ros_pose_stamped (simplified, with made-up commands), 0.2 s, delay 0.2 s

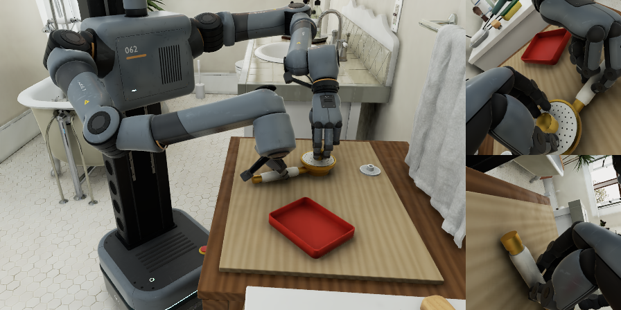R 548 86 34, 7 54 -84, -95 30 12, 14, tips 17 25 123, 24 57 125, 6 54 125, -14 43 56. L 584 180 73, 0 0 -100, -76 64 0, 33, tips 16 -22 123, 26 -72 125, 6 -72 125, -13 -40 66. Camera 1071 -498 490, -68 56 -47, 64 77 -1
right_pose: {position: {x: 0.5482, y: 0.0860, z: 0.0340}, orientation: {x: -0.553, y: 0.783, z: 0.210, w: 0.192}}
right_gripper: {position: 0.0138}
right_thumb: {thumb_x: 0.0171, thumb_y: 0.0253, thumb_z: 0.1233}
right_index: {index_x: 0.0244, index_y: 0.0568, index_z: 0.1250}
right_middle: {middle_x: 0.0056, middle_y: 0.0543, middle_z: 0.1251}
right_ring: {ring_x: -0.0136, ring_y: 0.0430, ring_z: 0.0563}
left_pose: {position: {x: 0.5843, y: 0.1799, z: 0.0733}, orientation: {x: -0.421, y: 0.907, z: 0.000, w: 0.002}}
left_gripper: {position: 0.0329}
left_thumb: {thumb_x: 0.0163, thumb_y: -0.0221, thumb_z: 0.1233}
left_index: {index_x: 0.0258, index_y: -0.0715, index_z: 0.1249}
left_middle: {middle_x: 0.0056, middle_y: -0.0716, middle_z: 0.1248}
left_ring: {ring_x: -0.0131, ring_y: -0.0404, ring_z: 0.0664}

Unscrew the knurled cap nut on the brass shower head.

right_pose: {position: {x: 0.5486, y: 0.0858, z: 0.0327}, orientation: {x: -0.553, y: 0.783, z: 0.209, w: 0.191}}
right_gripper: {position: 0.0001}
right_thumb: {thumb_x: 0.0273, thumb_y: 0.0806, thumb_z: 0.0891}
right_index: {index_x: 0.0214, index_y: 0.0234, index_z: 0.1055}
right_middle: {middle_x: 0.0056, middle_y: 0.0253, middle_z: 0.1037}
right_ring: {ring_x: -0.0135, ring_y: 0.0431, ring_z: 0.0563}
left_pose: {position: {x: 0.5856, y: 0.1804, z: 0.0730}, orientation: {x: -0.076, y: 0.997, z: -0.001, w: 0.000}}
left_thumb: {thumb_x: 0.0164, thumb_y: -0.0218, thumb_z: 0.1234}
left_index: {index_x: 0.0262, index_y: -0.0721, index_z: 0.1249}
left_middle: {middle_x: 0.0056, middle_y: -0.0715, middle_z: 0.1249}
left_ring: {ring_x: -0.0132, ring_y: -0.0405, ring_z: 0.0666}
